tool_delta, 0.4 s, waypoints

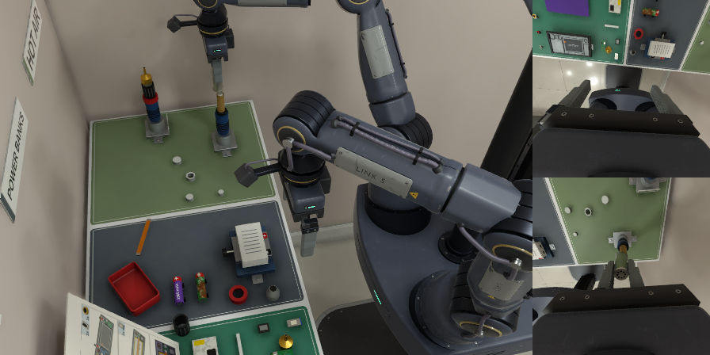R -123 817 1058, 0 100 0, -21 0 98, 23. L 51 724 541, 0 100 0, -21 0 98, 110. Base. Camera 1059, 0 75 66, 100 0 0

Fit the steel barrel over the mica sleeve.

R497506511500500500495 L501500500500500500500 B500500500
